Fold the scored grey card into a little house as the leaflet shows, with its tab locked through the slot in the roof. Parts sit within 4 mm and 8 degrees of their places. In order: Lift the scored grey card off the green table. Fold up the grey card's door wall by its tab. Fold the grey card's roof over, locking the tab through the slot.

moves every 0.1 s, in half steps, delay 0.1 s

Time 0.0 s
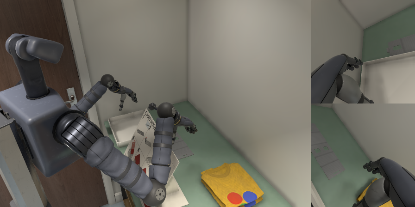C532 R519695494500600500569500572096t515488623i521606624m504606625r487607622l472604602e488697415 L448707588500600500431500428096t515512623i521394624m504394625r487393622l472396602e369701543

hold
Lm500502500
Li498500500m500519499r500511501l500502501
Li496500500m500544485r500542494l502524507
Li495500500m501555462r502563467l506554496
Lm502540457r503550448l507561468
Li498500500m502517470l505538455
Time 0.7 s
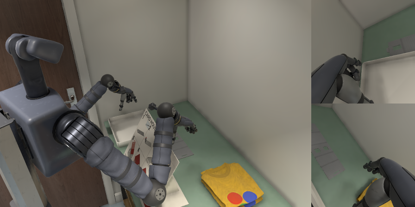C532 R519695494500600500569500572096t515488623i521606624m504606625r487607622l472604602e488697415 L448708588500600500431500428076t515512623i517395624m505448599r488450602l476438605e369701543

Lm501504488l501511465
Lm500501494l500500486
Rt500501500i500499500m500499500r500499500 Lt500499500i500501500m500500495r500499495l500498494
R503486493506500501500t500509501i500491501m500491500r500491500l500493504 L498496501t500491501i500509501
R507466485512502503500t500512501i500487501m500488500r500488500l500491505 L497490502502500499500t500486501i500512501
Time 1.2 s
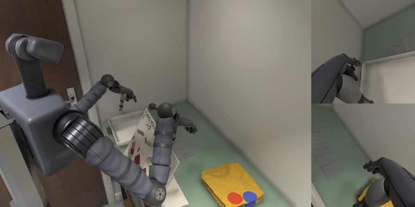C532 R519695494500600500569500572096t515489623i521604625m504606625r487606622l472604602e488697415 L448707588500600500431500428070t515511623i515396624m506457575r490460568l478461561e369701543

R511446477519502506500t500515501i500486501m500488500r500488500l501491504 L493484505503500498500t500486499i500515495r500500499
R513430471525502507500t500513500i500488500m500488500r500488500l501490504 L492480506505500497500t500488493i500514489
R514420465530502508500t500512500i500489500m500488500r500488500l500492502 L491476509505500497500t500487485i500514483
R515414462533504508500t500513500i500489500m500488500r500488500l500487502 L491476509504500495500t501490485i501511488
R514414461533504508500t500512500i500489500m500488500r500488500l500487500e512486482 L490474510504500495500t501489489i501509494
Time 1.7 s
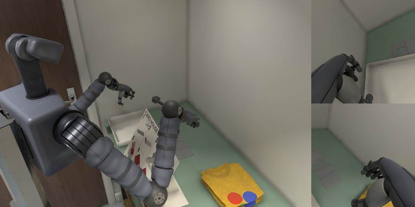C532 R522677487494597523571488569059t515510624i521583626m504585625r488585622l473588609e489696413 L446702590503600503431504428034t516488614i516422611m506456574r490460566l478461560e368700544

R512416462533504508500t500510500i500488500m500488500r500488500l500489500e516482474 L490474510505500497500t499497499i500501499l500500499
R511420460534504510500t500509500i500492500m500488500r500488500l500490500 L490474510505500497500t500489497i501509497m500500497r500500497l500500498
R508422460534502510500t500507500i500494500m500495500r500495500l500495500e508492494 L490476507503500498500t500497499i500502500m500500499r499500500l501500500
R506428464530502508500t500503500i500496500m500496500r500496500l500496500e509486479 L490478507503500498500t501494496i501507498m500500499r500500499l501500499
R504436468527504507500t500499500i500498500m500499500e508486480 L493480507505500497500t501502499i500497501m500500502r500500501l500500501
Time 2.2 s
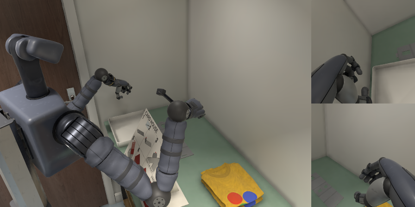C532 R525652477487582555575472559029t515525625i521568626m504569625r488569622l472571609e493692407 L443695593506600508431510428018t516477606i517431607m506456573r490460565l479461559e366699547

R503456476519502506500t500505499i500496499m500497499 L495486506t500502500r500500501
R500482490t500501500i500499500m500499500l500499500 L497494502t500502501i499496501
Rt500501500
R501502502i500502500
Ri500501500
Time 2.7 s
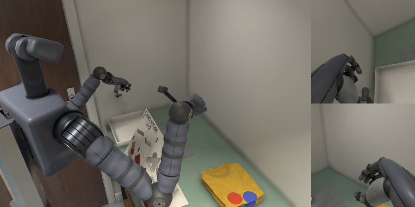C532 R525646474486577562577469556026t515526624i521566626m504568625r488568622l472570609e493691406 L443693594507599509431512428021t517478606i517428607m506456574r490460566l478461560e366699547

B500500496
B500500487
B500500473
R500500497 L503500498 B500500459
R501500494 B500500448
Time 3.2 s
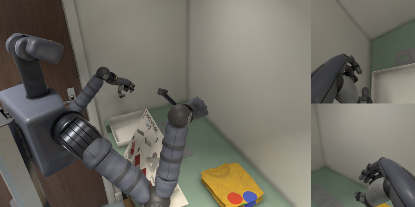C532 R526646466489577562580469552026t515526624i521567626m504568625r488568622l472570609e492691402 L451693590508599509427512432021t517478606i517428607m506456574r490460566l478461560e370699548

L503498497 B500500440
R500500497 L501498499 B500500433
B500500428
B500500426
R500500497 B500500427
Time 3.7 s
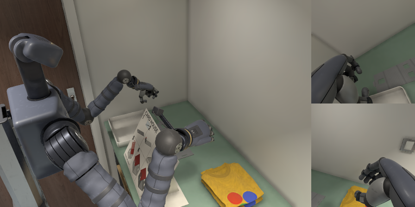C532 R527646429505577563590469531026t515526624i521567626m504568625r488568622l472570609e478691377 L485693569510599506413512453021t517478606i517428607m506456574r490460566l478461560e394698548

B500500430
B500500435
B500500442
R498500504 B500500452
R500500504 B500500464
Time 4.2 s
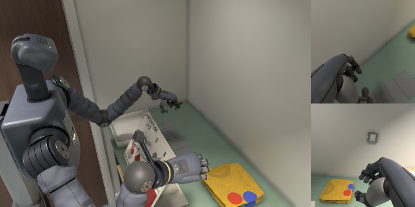C532 R518646394521577560595469507026t515526624i521567626m504568625r488568622l472570609e457691355 L512693539511599504404512476021t517478606i517428607m506456574r490460566l478461560e420698542

B500500477
L497500503 B500500489
R501498504 L496500505
hold
hold
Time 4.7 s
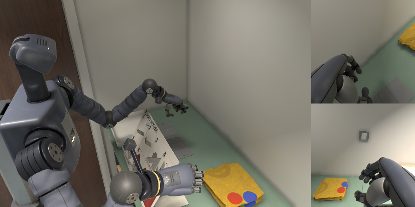C532 R515646386524577559595469502026t515526624i521567626m504568625r488568622l472570609e450691350 L517693532511599503402512482021t517478606i517428607m506456574r490460566l478461560e428699539

hold
hold
Le498494512
Le493480544
Le489464568
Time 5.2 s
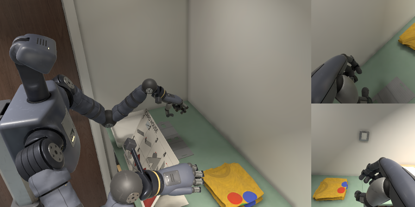C532 R515646386524577559595469502026t515526624i521567626m504568625r488568622l472570609e450691350 L517693532511599503402512481021t517478606i517428607m506456574r490460566l478461560e427698540

Le487454574
Le488448570
Le490446564
Le494442559
Le496440556
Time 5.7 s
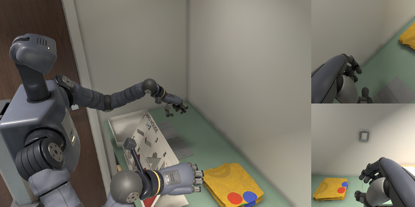C532 R515646387524577559595469502026t515526624i521567626m504568625r488568622l472570609e450691350 L517693532511599504402512481021t517478606i517428607m506456574r490460566l478461560e424682562

L500498500e496438549
Le498438542
Le499444534
hold
L500500500
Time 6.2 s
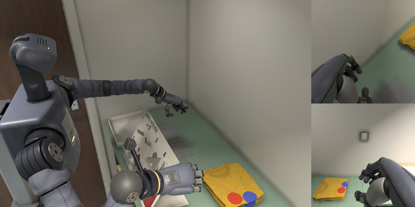C532 R515646387524577559595469502026t515526624i521567626m504568625r488568622l472570609e450691350 L517693532511599503402512481021t517478606i517428607m506456574r490460566l478461560e424668571

hold
hold
L498518518499498502500
L495536539499494504500
L492548552499492504500
L493558557499492504500e469498515
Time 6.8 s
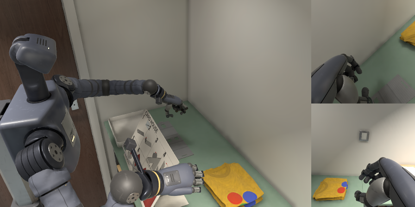C532 R515646386524577559595469502026t515526624i521567626m504568625r488568622l472570609e450691350 L516698537509600503403510479021t517478606i517428607m506456574r490460566l478461560e419669573

L492564559498492506500
L490568558498492506500
L491570556499492504500
L490572554499490504500
L489574549499490504500
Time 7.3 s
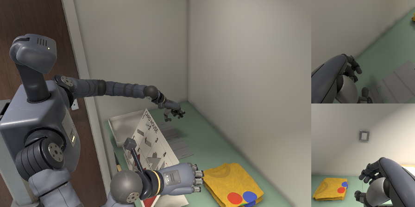C532 R515646387524577559595469502026t515526624i521567626m504568625r488568622l472570609e450691350 L514715552505600502404505472021t517478606i517428607m506456574r490460566l478461560e413670575

L488574547499492504500
L490566541499494504500
L493556533499494504500
L493546525
L493534519499498502500
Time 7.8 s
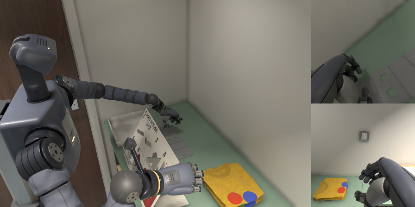C532 R515646387524577559595469502026t515526624i521567626m504568625r488568622l472570609e450691350 L511734564501600500406501465021t517478606i517428607m506456574r490460566l478461560e410674574

L496518511
hold
hold
hold
hold
L502514475
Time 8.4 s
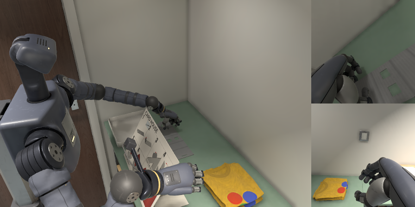C532 R515646387524577559595469502026t515526624i521567626m504568625r488568622l472570609e450691350 L510738567500600500407500464021t517478606i517428607m506456574r490460566l478461560e409675573

L504532453
L504540446
L505536455
L504534472
L499530489501500498500
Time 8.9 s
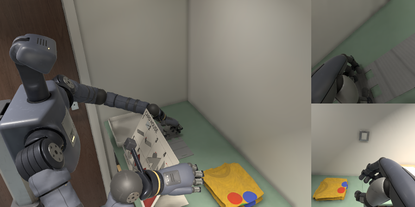C532 R515646386524577559595469502026t515526624i521567626m504568625r488568622l472570609e450691350 L511746556500600500407500464021t517478606i517428607m506456574r490460566l478461560e412681569

L499522497e501504496
L500516500
L500508500
hold
Li500500501
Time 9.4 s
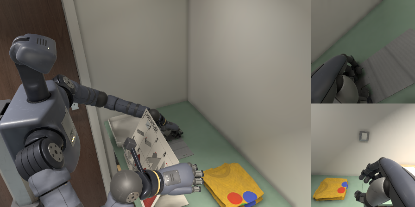C532 R515646387524577559595469502026t515526624i521567626m504568625r488568622l472570609e450691350 L512751555501600500407501464021t516478606i517428607m506456574r490460566l478461560e413683567

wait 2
L500504500
Lt501496500i501504500
L498506499t501495500i501505500
hold
Li500504500
Li500504501
Lt500498501i500504501
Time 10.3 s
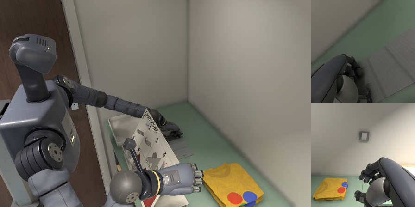C532 R515646386524577559595469502026t515526624i521567626m504568625r488568622l472570609e450691350 L511751555501600500407501464014t517474606i518433607m506456574r490460566l478461560e413683567

Lt500497501i500504501
Lt500496500i500504500
Li501505500
Lt500496500i500502500
Lt501497499i501503499m500500499r500500499l501500499
Lt501493497i501507497m500500497r500500497l501500498
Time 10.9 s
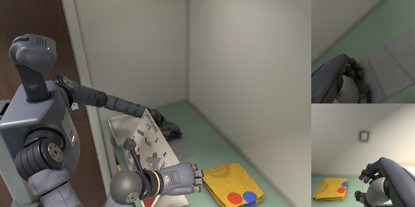C532 R515646386524577559595469502026t515526624i521567626m504568625r488568622l472570609e450691350 L512751555501600500407501464009t517471607i518438608m506456574r490460566l478461560e413683567

Lt501490495i502511494l501500497
Lm500500497r500500497
Lt501489495i502512494m500500497r500500497l501500498
Lm500500497r500500497l501500498
Lm500500497r500500497l500500498
L499504502
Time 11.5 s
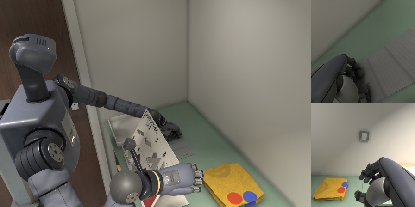C532 R515646386524577559595469502026t515526624i521567626m504568625r488568622l472570609e450691350 L512751555501600500407501464008t517470607i518438608m506456569r490460561l479460556e413683567

L499498502m500500497r500499497l500500498
L501488503
L504478506m500500497r500499498l500499498
L508470513
L515460524
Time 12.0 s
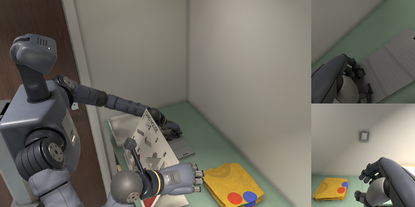C532 R515646387524577559595469502026t515526624i521567626m504568625r488568622l472570609e450691350 L512748556500600500407500464008t518470607i518438608m506456565r490459557l478460552e413681568

L521452531m500499498r500499499l500499499
L527448537
R501500504501500503500 L531444540500502500500
R502500511504500506500 L531436534500506500500r499499499
R506500519507498509500 L531432526500512500500
